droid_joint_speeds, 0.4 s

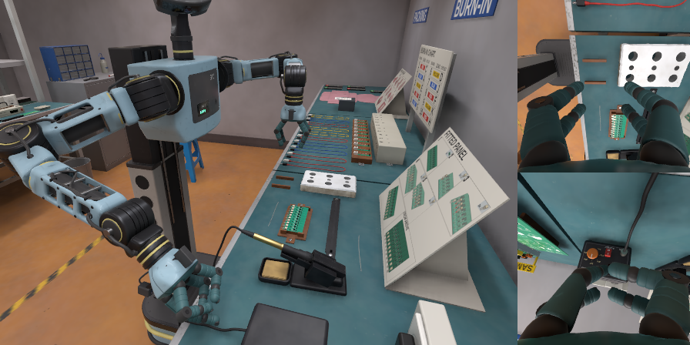R joints 108 131 -125 117 63 -27 -97, 376 -561 82, 75 -15 -64, 3 98 -20, 0, tips 1 0 133, 19 13 106, -19 13 106, -19 -12 106. L joints 95 40 -91 119 -86 90 79, 386 97 169, 0 0 -100, 100 0 0, 54, tips 19 35 131, 19 -35 131, -19 -35 131, -19 35 131. Torso joints 682. Base. Camera 551 -860 523, -26 86 -44, 96 29 -1

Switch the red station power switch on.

[0.44, -0.15, -0.48, -0.23, -0.43, 0.02, 0.36, 1.00, 0.000, 0.000, 0.000, 0.000, 0.000, 0.000, 0.000, 0.000, 0.000, 0.000, 0.000, 0.000, 0.01, 0.00, 0.01, 0.01, 0.01, 0.00, 0.00, 0.51, 0.000, 0.000, 0.000, 0.000, 0.000, 0.000, 0.000, 0.000, 0.000, 0.000, 0.000, 0.000, -0.003, 0.000, 0.000, 0.000]
